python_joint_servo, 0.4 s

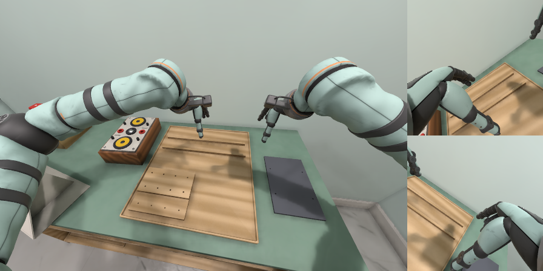R joints 81 53 -38 112 96 -111 108, 558 -100 251, 0 26 -96, 100 -2 0, 60, tips 12 -11 103, 13 88 104, 5 36 62. L joints 93 58 -55 111 94 -95 106, 560 76 250, 1 -26 -97, -100 2 -2, 81, tips 13 11 103, 18 -89 104, 3 -90 105. Torso joints 164. Base. Head 9 29. Camera 206 14 524, 73 13 -67, 15 -99 -4
right.servo_j([1.415, 0.920, -0.655, 1.953, 1.683, -1.941, 1.891])
right.gripper.move(0.060)
right.move_thumb(0.012, -0.011, 0.103)
right.move_index(0.013, 0.088, 0.104)
right.move_middle(0.005, 0.036, 0.062)
left.servo_j([1.627, 1.012, -0.962, 1.941, 1.645, -1.654, 1.858])
left.gripper.move(0.081)
left.move_thumb(0.013, 0.011, 0.103)
left.move_index(0.018, -0.089, 0.104)
left.move_middle(0.003, -0.090, 0.105)
torso.move(0.164)
base.move(0.000, 0.000, 0.000)
head.move(0.152, 0.500)

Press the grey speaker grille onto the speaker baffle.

right.servo_j([1.206, 1.065, -0.542, 2.030, 1.639, -1.811, 1.723])
right.move_index(0.014, 0.090, 0.103)
left.servo_j([1.657, 0.827, -1.054, 1.894, 1.533, -1.678, 1.997])
left.move_thumb(0.013, 0.010, 0.103)
